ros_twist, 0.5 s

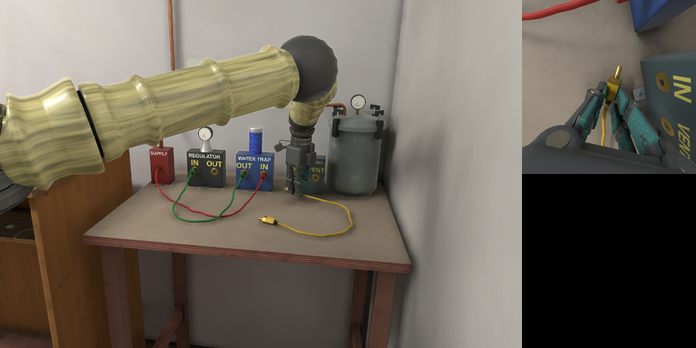R 932 -392 45, 7 5 -100, 95 -32 5, 19. Base. Camera -255 -746 487, 88 36 -31, 38 -93 2

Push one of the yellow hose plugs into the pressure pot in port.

twist: {linear: {x: -0.020, y: 0.019, z: 0.040}, angular: {x: 0.03, y: 0.09, z: -1.54}}
gripper: {position: 0.000}
cmd_vel: {linear: {x: 0.000, y: 0.000}, angular: {z: 0.000}}
